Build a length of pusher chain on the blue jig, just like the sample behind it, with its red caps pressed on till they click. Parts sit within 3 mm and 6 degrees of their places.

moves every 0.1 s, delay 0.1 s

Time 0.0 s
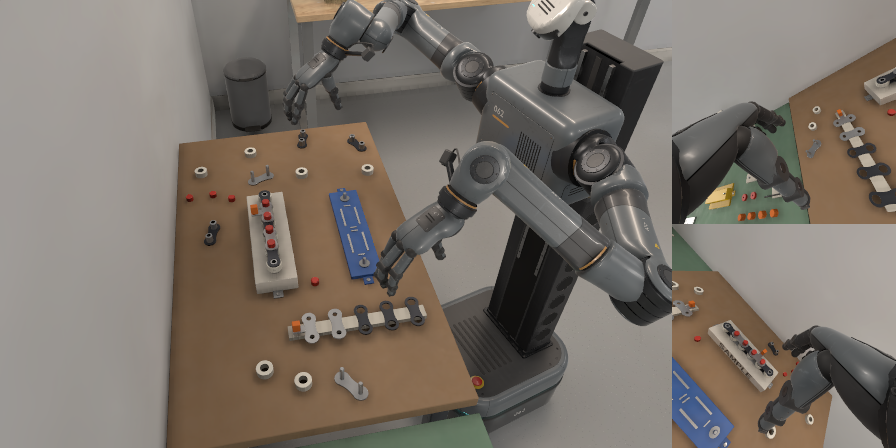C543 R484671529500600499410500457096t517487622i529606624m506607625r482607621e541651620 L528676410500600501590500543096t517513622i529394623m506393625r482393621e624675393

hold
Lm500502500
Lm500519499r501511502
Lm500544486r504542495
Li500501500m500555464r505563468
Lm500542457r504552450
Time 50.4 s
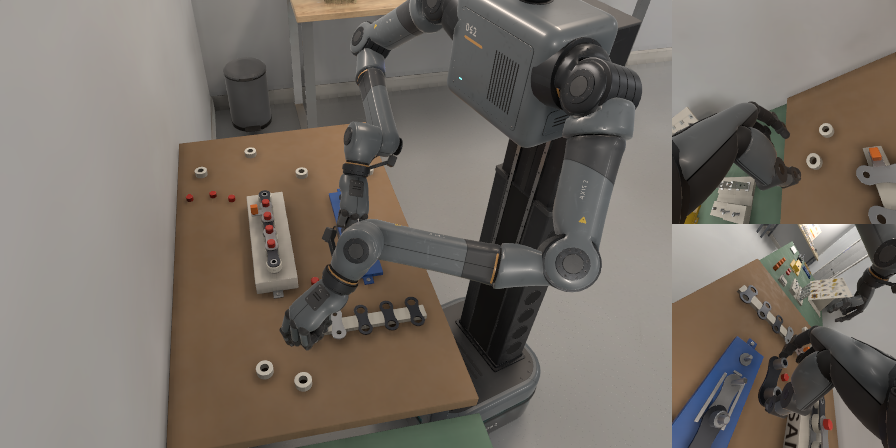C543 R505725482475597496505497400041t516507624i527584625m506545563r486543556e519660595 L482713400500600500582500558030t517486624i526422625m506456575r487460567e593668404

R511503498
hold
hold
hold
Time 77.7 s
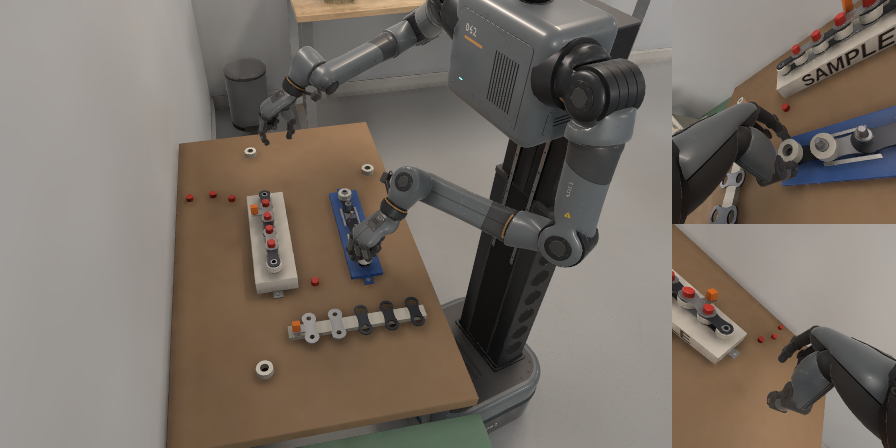C543 R454711563500600500404500474031t517514623i526578625m506544575r487540566e556657615 L513740475500600500585500552017t517477623i526431624m506455564r486457556e608687437

L500505500t502489498i499511498
Lt501496499i500504499
Lt500501500i500499500
Lt500501500i500499500
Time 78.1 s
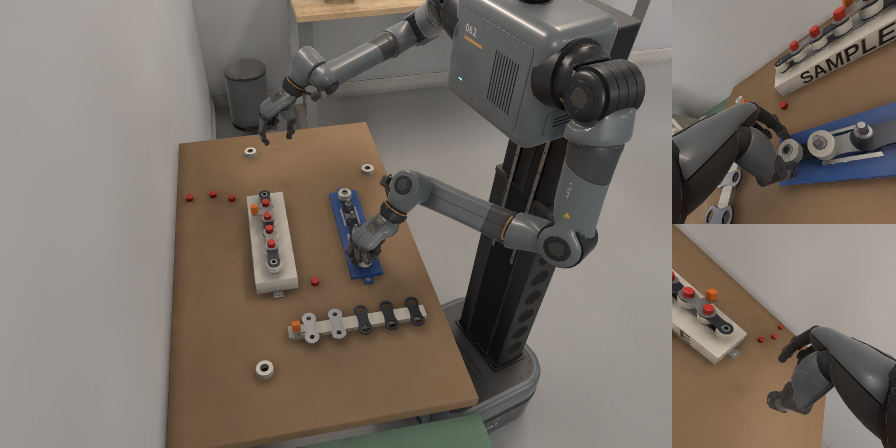C543 R454711563500600500404500474031t517514623i526578625m506544575r487540566e556657615 L513742475500600500586500552018t517477623i526430625m506455564r486457556e608687436

Lt500502500i500498500
Lt500502500i500498500
L500498500t500505500i500496500m500500502r500501502
L500487500m500501505r500502505
L499476498t500503500m500502507r500503506
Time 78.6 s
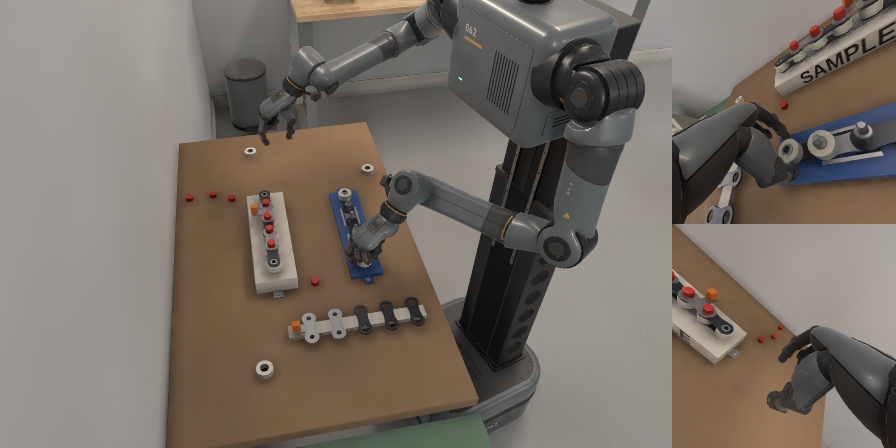C543 R454711563500600500404500474031t517514623i526578625m506544575r487540566e556657615 L513741475500600500586500552024t517481623i526426625m506455565r486457557e608687436

L491475488500501500500t500504500i500496500m500501507r500502507
L482479476500502500500m500500506r500501505
L474485465500504500500r500500504e486493480
L469492458500505500500e483491476
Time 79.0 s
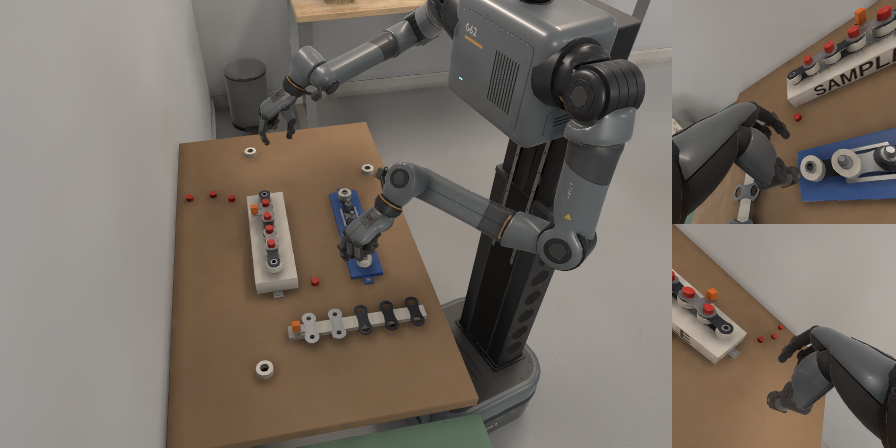C543 R454711564499600500404499474031t517514623i526578625m506544575r487540566e556657615 L507731469500600500587500550030t517486623i526422625m506457573r487460565e606687434

L467496455500504500500e483490477
L467498454500504500500e482490479
L467498455500505500500e482489480
L468499456500505500500e481488481
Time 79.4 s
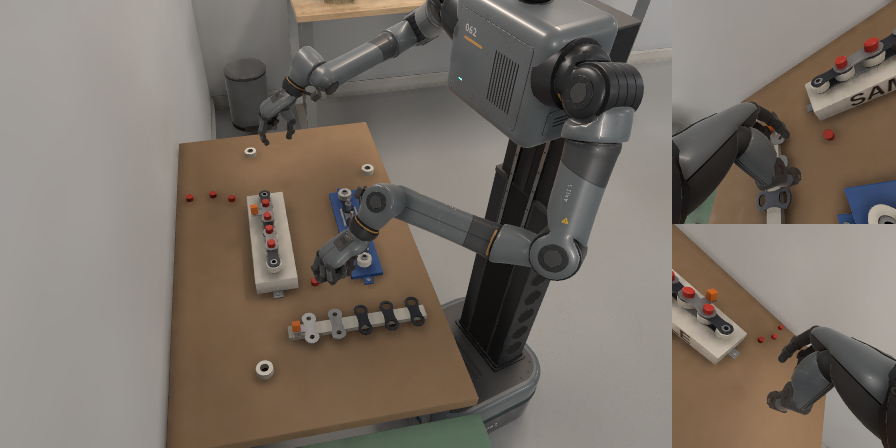C543 R454712563500600500404500474031t517514623i526578625m506544575r487540566e556657615 L493730449500600500590500544030t517486623i526422625m506456574r487460566e598682424

L467499455500504501500e480486482
L467499455500504501500
L467499455500504501500
L468500455500504500500
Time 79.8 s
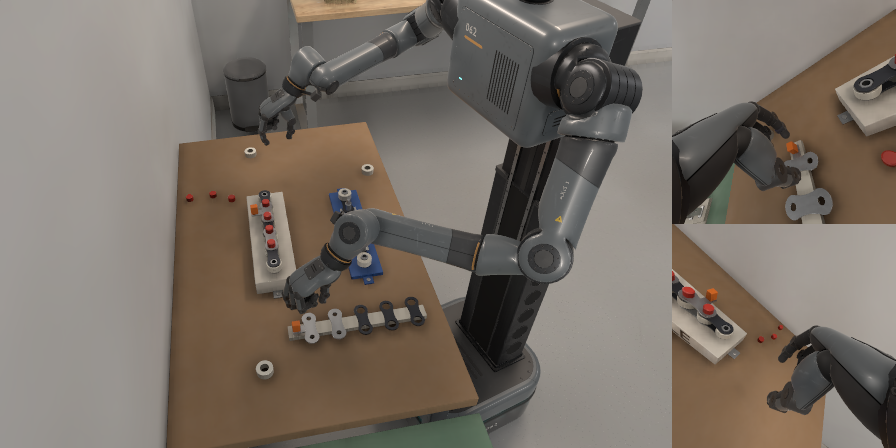C543 R454711563500600500404500474031t517514623i526578625m506544575r487540566e556657615 L478730430500600500593500537030t517486623i526422625m506456574r487460566e589677417

L468505456500505500500
L469511458500505501500
L472516462500504501500
L477518468
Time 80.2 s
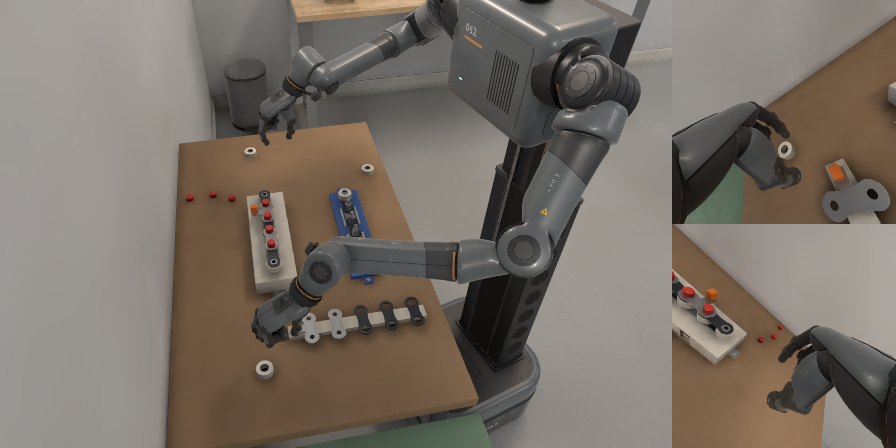C543 R454711563499600500404500474031t517514623i526578625m506544575r487540566e556657615 L464733411500600500595500531030t517486623i526422625m506456574r487460566e577670414

L483515477499502501500
L489510484499502501500
L495506493
hold
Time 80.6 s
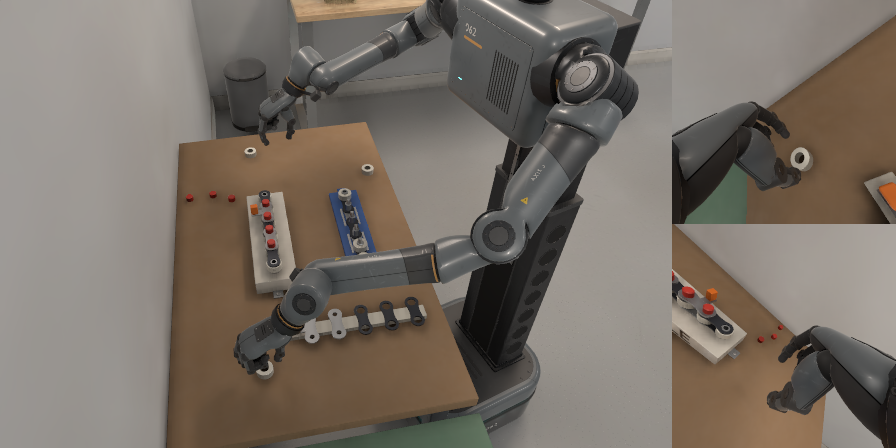C543 R454712563500600500404500474031t517514623i526578625m506544575r487540566e556657615 L457739402500600500596500528030t517486623i526422625m506456574r487460566e566665416

L500500500
hold
L500502500
L502510501
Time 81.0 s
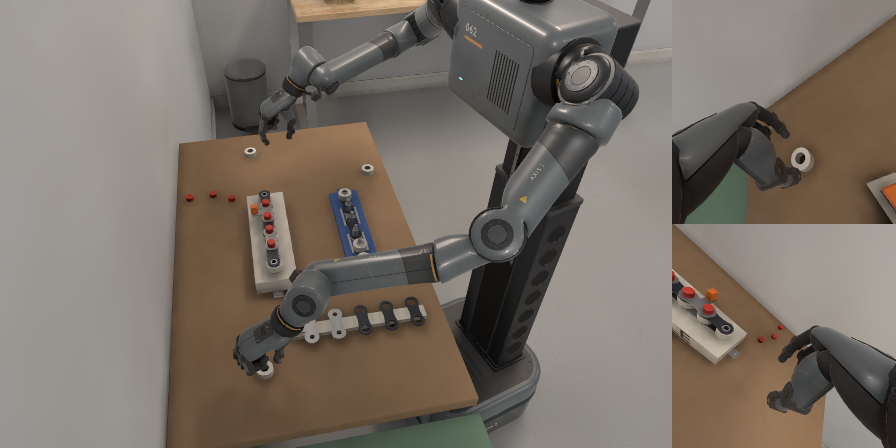C543 R454711563500600500404500474031t517514623i526578625m506544575r487540566e556657615 L456739402500600500596500528030t517486623i526422625m506456574r487460566e565664417

L503517502t500496500i500503500
L502519501
L500515501t500492499i499507499m500500498r500500498
L500509500t500496500i500503500m500500501r500500501
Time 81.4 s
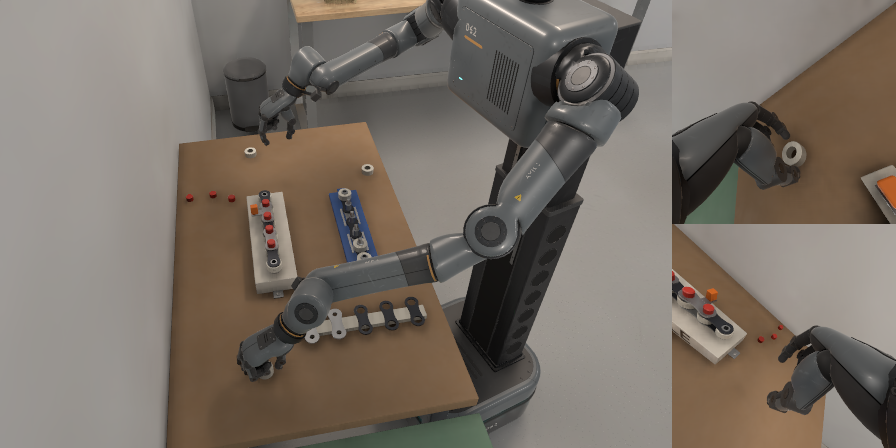C543 R454711563500600500404500474031t517514623i526578625m506544575r487540566e556657615 L457746402500600500596500528026t517483623i526424625m506456574r487460566e564665420

L500504501t500492500i499507500m500500501r500500501
Lt500498501i500503501
Lt500497500i500504500
hold
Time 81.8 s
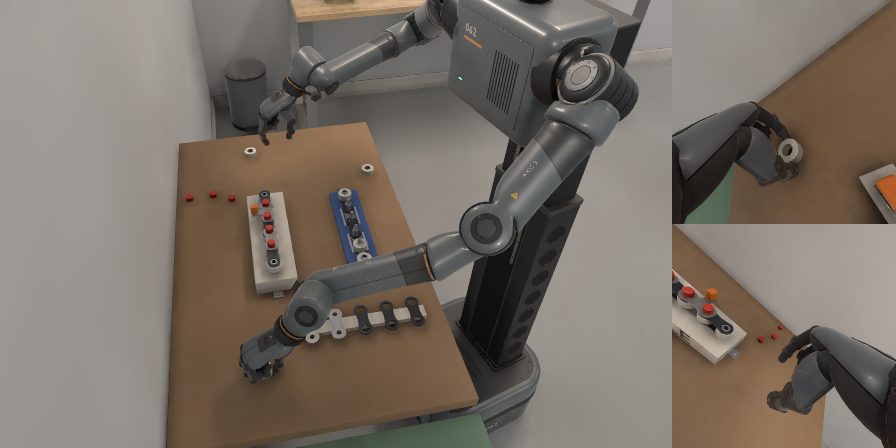C543 R454711563500600500404500474031t517514623i526578625m506544575r487540566e556657615 L457747402500600500596500528019t517478624i526429625m506456575r487460567e563665422

L501499500t501491498i499509498m500500497r500500497
L502489503t501486497i499514496
L505477508t502486497m500500497r500500497e517502482
L511470520t502484497i499516496m500500497r500500497
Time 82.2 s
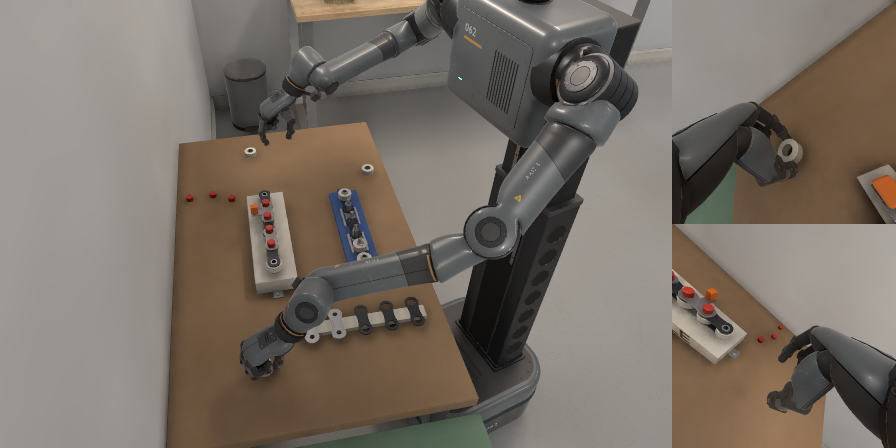C543 R454712563500600500404500474031t517514623i526578625m506544575r487540566e556657615 L458744403500600500596500528016t516476623i526431625m506456572r487460564e564666420

L518469532i499515496m500500497r500500497
L522472541t503484496m500500497r500500497
L523479545m500500497r500500497
L524488548
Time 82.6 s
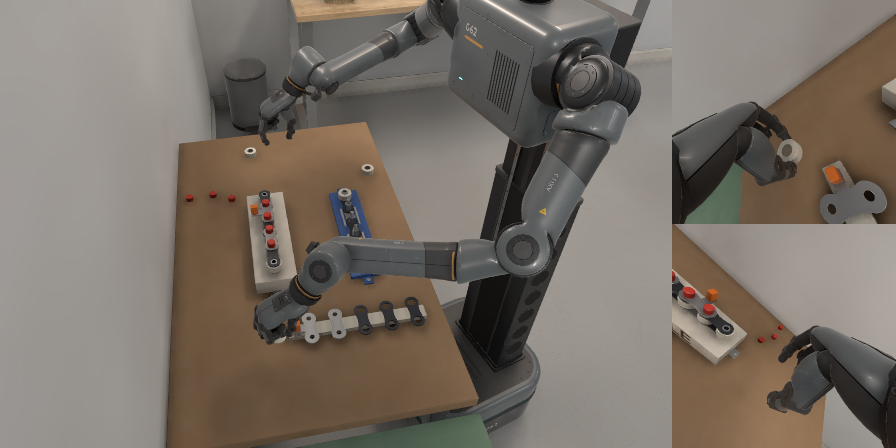C543 R454711563500600500404500474031t517514623i526578625m506544575r487540566e556657615 L466731417499600499596501528015t515476623i526431625m506456569r487460561e577669414

L525495549m500500497r500499497
L525498549e516512509
L525498549t505485497m500500497
L526499550m500499498r500499499
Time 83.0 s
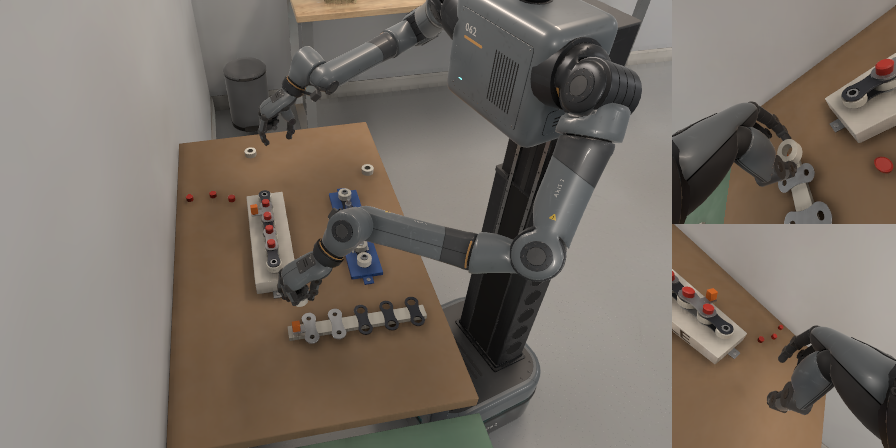C543 R454711563500600500404500474031t517514623i526578625m506544575r487540566e556657615 L477729438499600499596501528015t515476623i526431625m506456566r487459558e586675416

L526499550
L525498549
L525498549
L526498549e507509517
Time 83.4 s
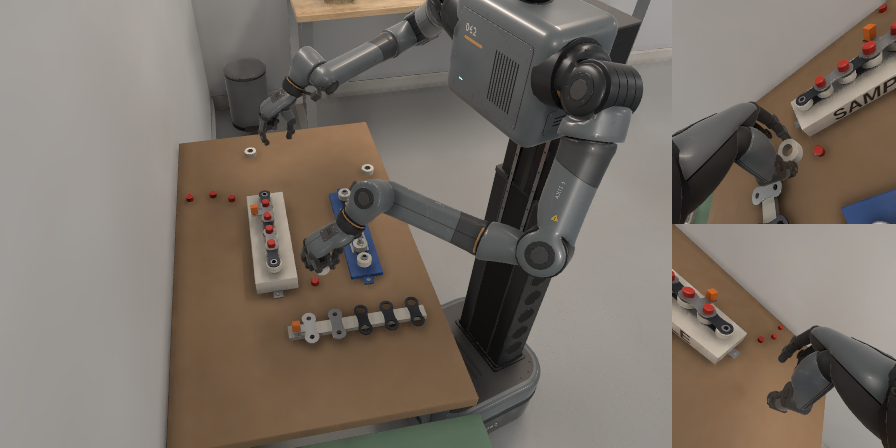C543 R454711563500600500404500474031t517514623i526578625m506544575r487540566e556657615 L488728460499600500596501528016t517476623i526431625m506455564r487458557e592681423

L526498549
L525499548
L525501548
L523505545
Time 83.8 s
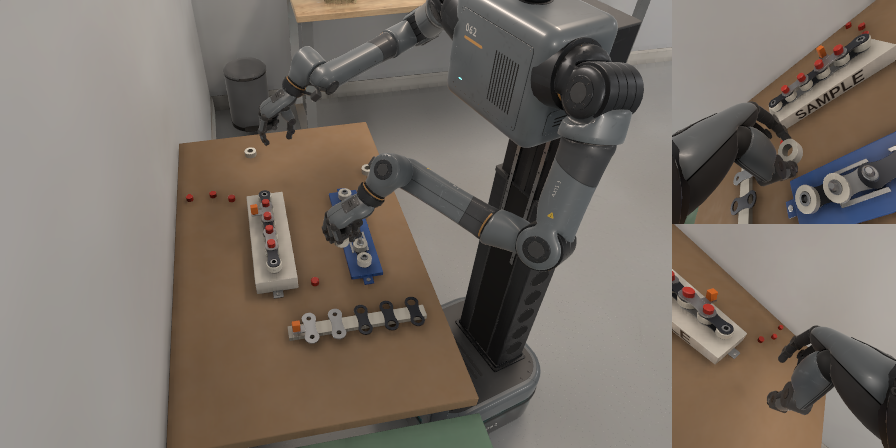C543 R454711563500600500404500474031t517514623i526578625m506544575r487540566e556657615 L500727481499600500596501528016t517476623i526431625m506455564r487458557e596685432

L520508538e502504517
L515508528
L509506518
L504504509
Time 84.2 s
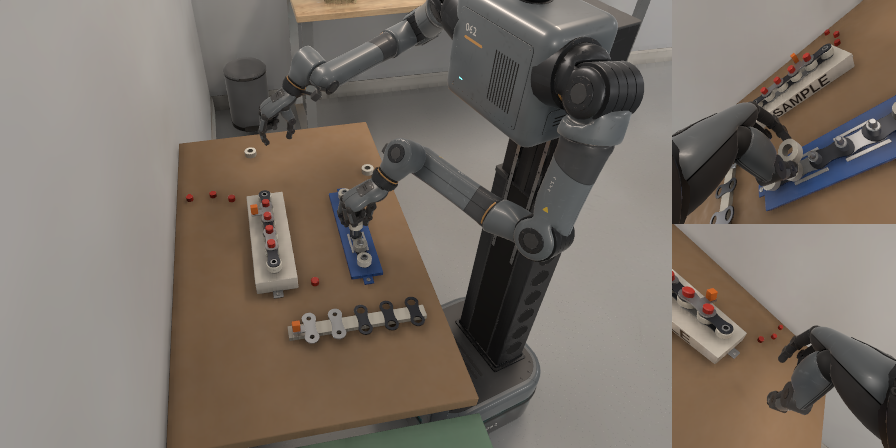C543 R454711564500600500404500474031t517514623i526578625m506544575r487540566e556657615 L508730496499600500596501528016t517476623i526431625m506455564r487458557e597687440

L502501503
L500500500501500499500
hold
L500499500
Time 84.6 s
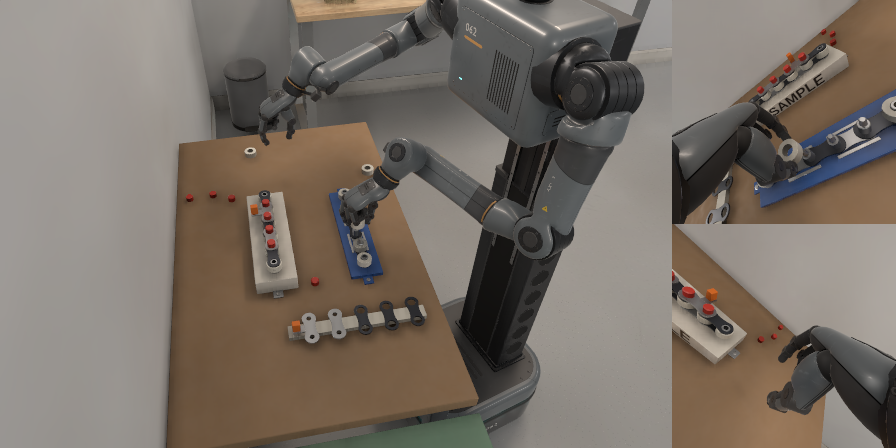C543 R454711563500600500404500474031t517514623i526578625m506544575r487540566e556657615 L509730497500600500596500528016t517476623i526431625m506455564r487458557e598687441

L500500501
L498504506
L497509510
L498513507
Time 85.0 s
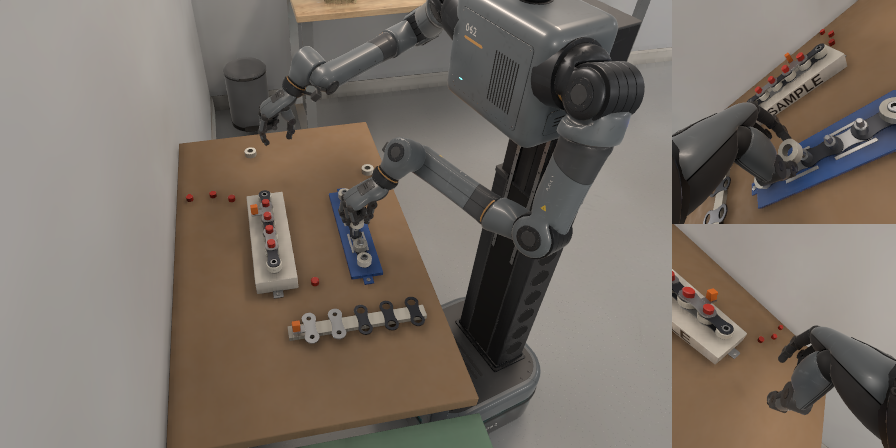C543 R454711563500600500404500474031t517514623i526578625m506544575r487540566e556657615 L508732499500600500596500528016t517476623i526431625m506455564r487458557e597687442

L499515502
L500514500
L501511500
L501507499
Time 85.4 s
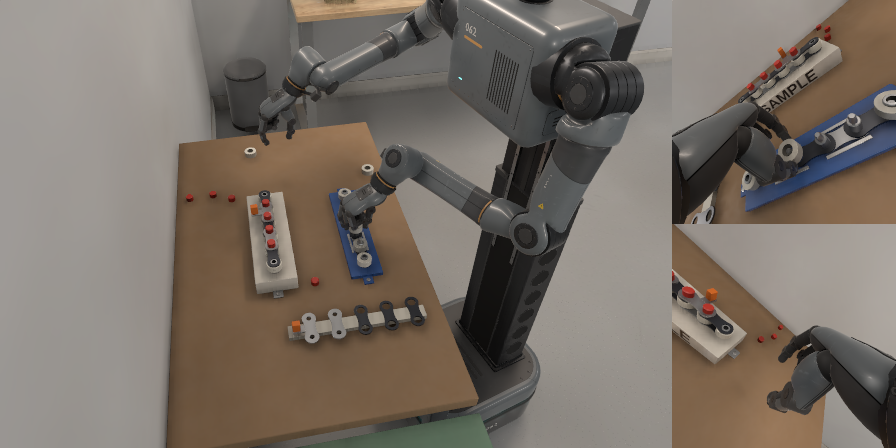C543 R454711563500600500404500474031t517514623i526578625m506544575r487540566e556657615 L508738500500600500596500528016t517476623i526431625m506455564r487458557e596688444

hold
hold
hold
L500504500
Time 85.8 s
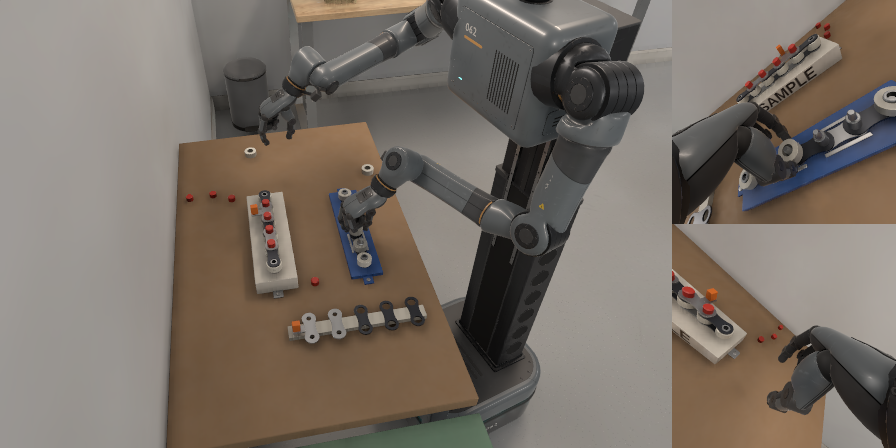C543 R454711563500600500404500474031t517514623i526578625m506544575r487540566e556657615 L508739500500600500596500528016t517476624i526431625m506455564r487458557e597688444

L500507500
L500507500
L500505500t502488497i499511497r500499500
Lt501496499i500504499r500499500
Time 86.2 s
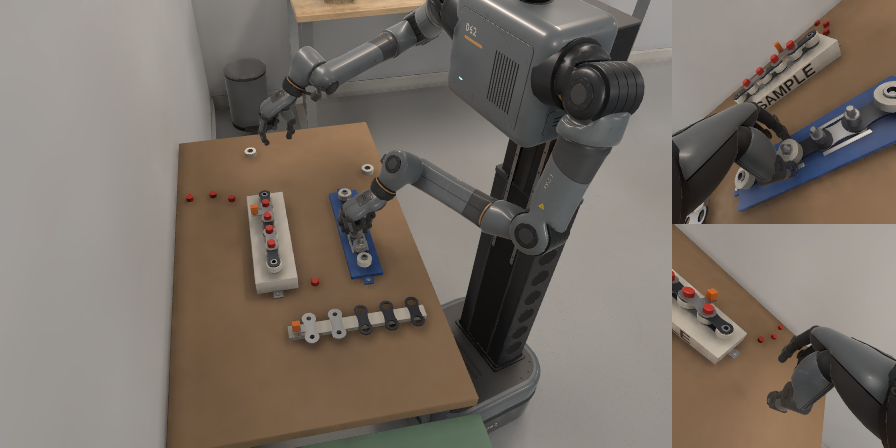C543 R454711563500600500404500474031t517514623i526578625m506544575r487540566e556657615 L508741500500600500596500528016t517476624i526431625m506455564r487458557e597688444

Lt500501500i500499500r500501500
Lt500501500i500499500r500501500
Lt500502500i500498500
Lt500502500i500498500
L500498500t501506500i501495500m500500502r500500502
L500489500m500501505r500501505
